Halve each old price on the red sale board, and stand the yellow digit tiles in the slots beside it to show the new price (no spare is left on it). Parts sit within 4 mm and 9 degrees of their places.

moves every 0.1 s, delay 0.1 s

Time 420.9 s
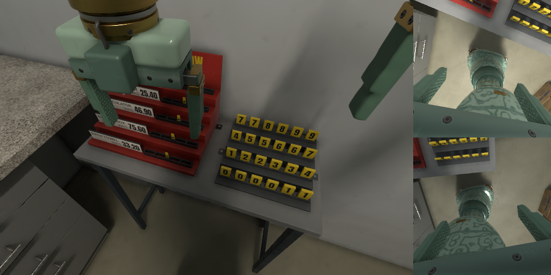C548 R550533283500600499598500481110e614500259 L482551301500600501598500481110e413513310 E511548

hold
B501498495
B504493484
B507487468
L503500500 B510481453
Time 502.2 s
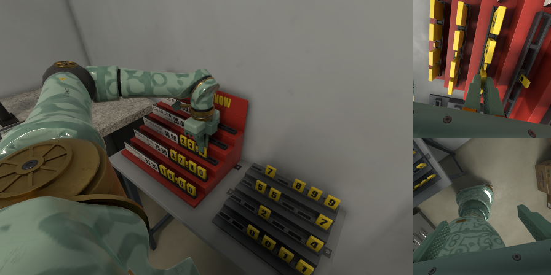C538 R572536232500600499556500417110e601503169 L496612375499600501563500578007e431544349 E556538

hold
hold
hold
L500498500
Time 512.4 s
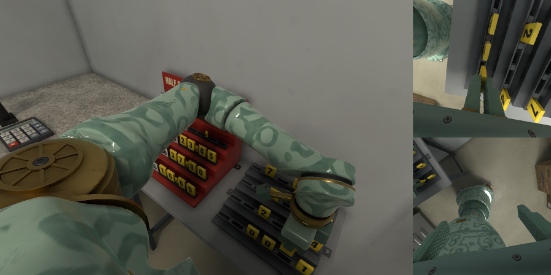C538 R572536232500600499556500417110e601503169 L547617304500600501563499578007e495549352 E556538

L479470534
L475480540
L473487544
L472490544
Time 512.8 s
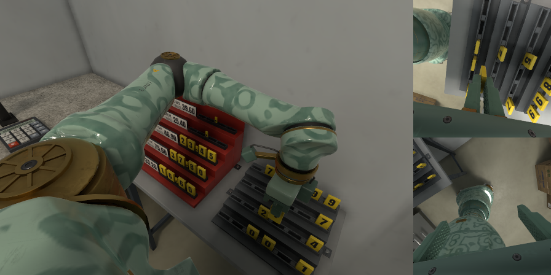C538 R572536232500600499556500417110e601503169 L539603318500600501563499578007e479541356 E556538

L472490544
L473490544
L473490544
L472491544
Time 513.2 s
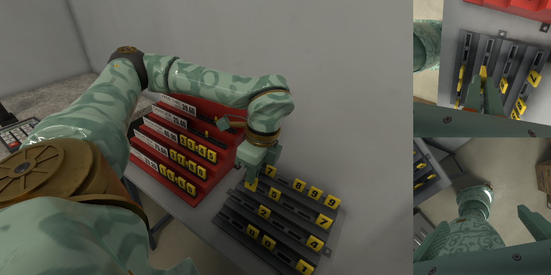C538 R572536232500600499556500417110e601503169 L527599337500600501563500578007e458539357 E556538

L472490545
L472490545
L472490545
L472490544
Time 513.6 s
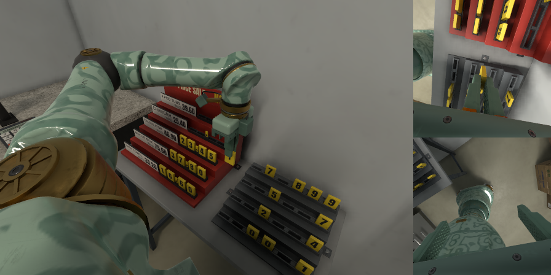C538 R572536232500600499556500417110e601503169 L514595355499600500563500578007e443539354 E556538

L472490545
L473490545
L473489545
L473490544501500500500
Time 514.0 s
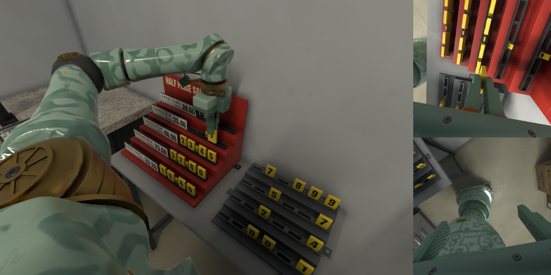C538 R572536232500600499556500417110e601503169 L502591374499600500563500578007e435540351 E556538

L473495545
L474501544
L480514534
L486525523
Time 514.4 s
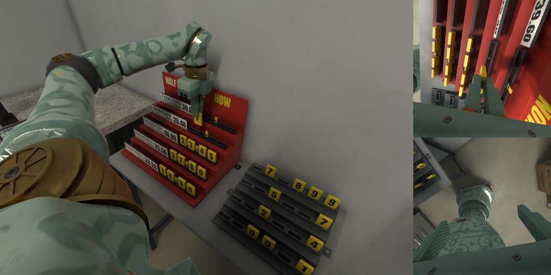C538 R572536232500600499556500417110e601503169 L491588393499600500563500578007e433541350 E556538

L493525512
L498518504
L500509500
hold
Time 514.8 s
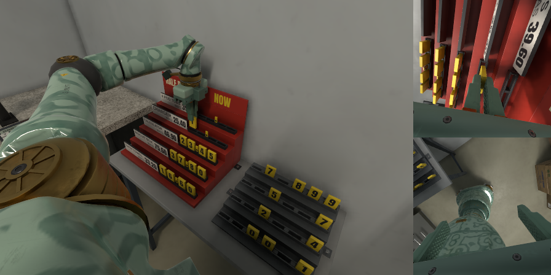C538 R572536232500600499556500417110e601503169 L487598399499600501563500578007e434542350 E556538

L500500500
hold
L500501500
L499504499
L499508499
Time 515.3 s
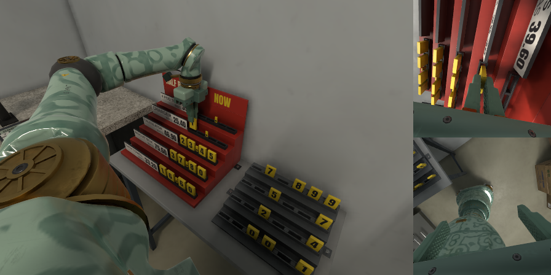C538 R572536232500600499556500417110e601503169 L487599399499600501563500578007e434542351 E556538

L500510500
L500509500
L500505500501500500500
hold
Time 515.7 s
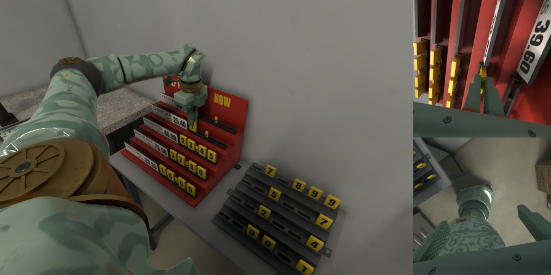C538 R572536232500600499556500417110e601503169 L487603399498600501563500578007e434543351 E556538

hold
hold
L500500500500500500515
hold
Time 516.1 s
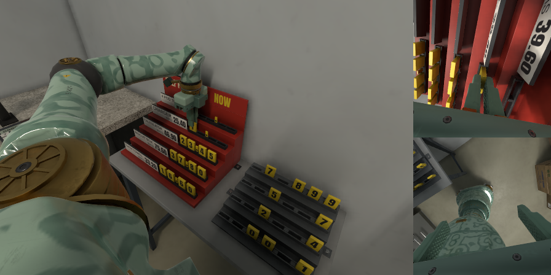C538 R572536232500600499556500417110e601503169 L487603399498600502563500578007e434543350 E556538

hold
hold
L500498499
L500490499
L500481499
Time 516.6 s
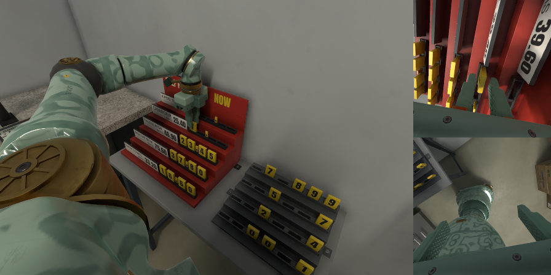C538 R572536232500600499556500417110e601503169 L487603399498600502563500578022e434543350 E556538

L503472494
L508468487
L518478475
L527493463
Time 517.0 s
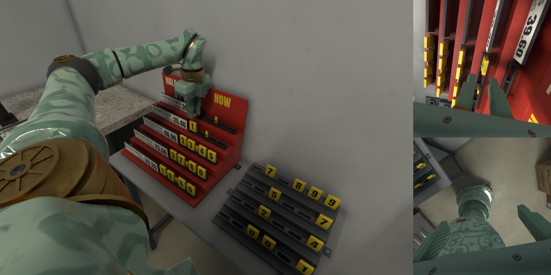C538 R572536232500600499556500417110e601503169 L490591395499600502562499578022e433541350 E556538

L530503458e506497503
L530507458e509496505
L530509458499500500500e511496506
L531509457e516497506
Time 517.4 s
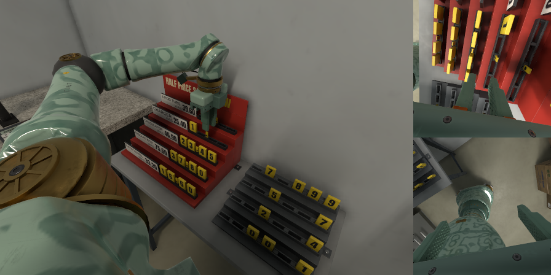C538 R572536232500600499556500417110e601503169 L503593378499600502563499578022e436541351 E556538

L531508458
L531509457
L530509457
L531509457499500499500
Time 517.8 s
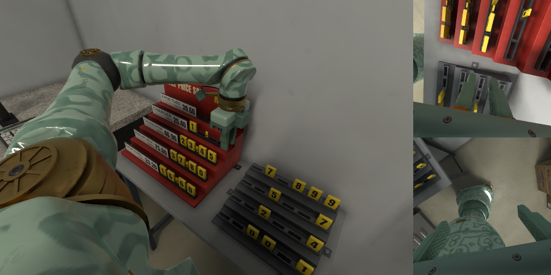C538 R572536232500600499556500417110e601503169 L516597360499600502563499578022e444539354 E556538

L530509458
L530509458
L530512458e539500504
L528517461
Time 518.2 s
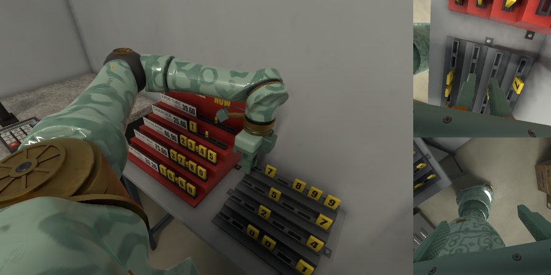C538 R572536232500600499556500417110e601503169 L530601342499600502562499578022e458540357 E556538

L523527467499500500500
L518538475
L510542486
L503539495
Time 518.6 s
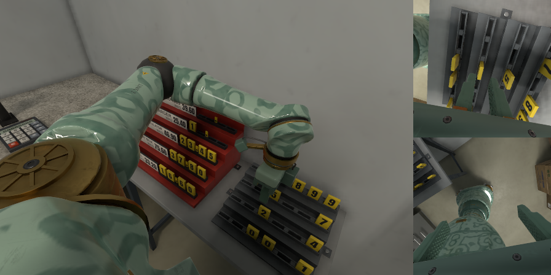C538 R572536232500600499556500417110e600503169 L539613329499600501563500578022e474544357 E556538

L500530499
L500520500
L500510500
hold
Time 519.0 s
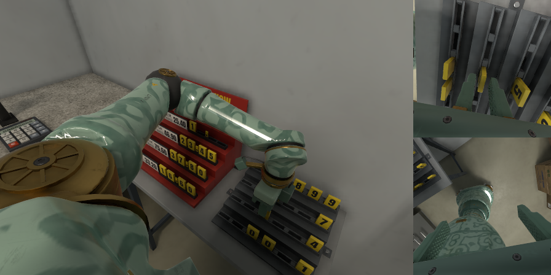C538 R572536232500600499556500417110e601503169 L539625329499600501563500578022e477550356 E556538

hold
hold
L500499500500500500478
hold
hold
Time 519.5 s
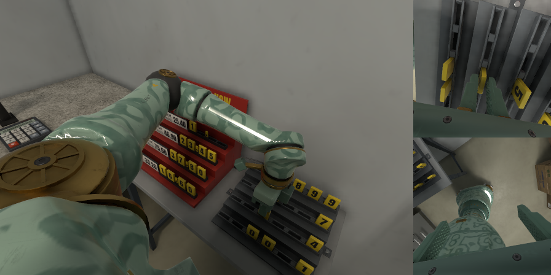C538 R572536232500600499556500417110e601503169 L539625329499600501563500578007e476551356 E556538

hold
L500495500
L499487500
L497477503
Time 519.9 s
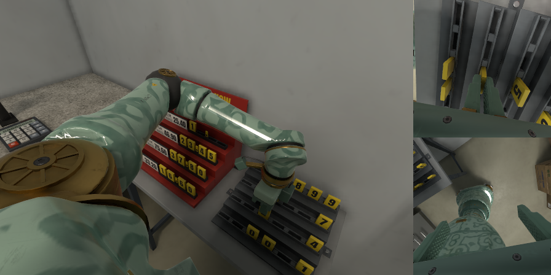C538 R572536232500600499556500417110e601503169 L539624329499600501563500578007e476550356 E556538

L493467509
L487465518
L480469529
L475472536
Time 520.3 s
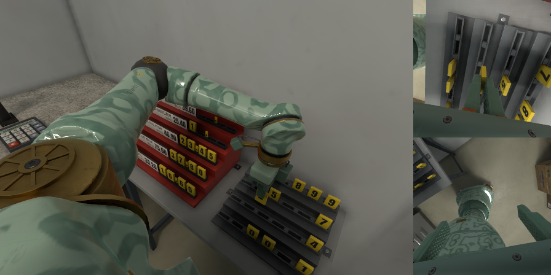C538 R572536232500600499556500417110e601503169 L535611335500600501563499578007e470544357 E556538

L473474538
L474475538
L474475538
L473474538
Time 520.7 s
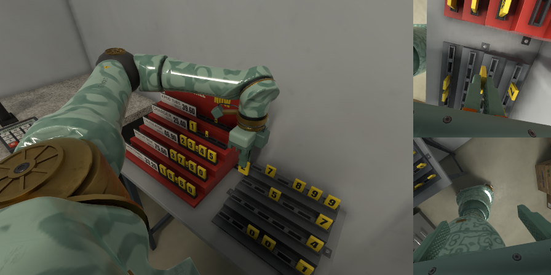C538 R572536232500600499556500417110e601503169 L524599351500600501562500578007e454540357 E556538

L473475538
L473475539
L474475538
L474474539
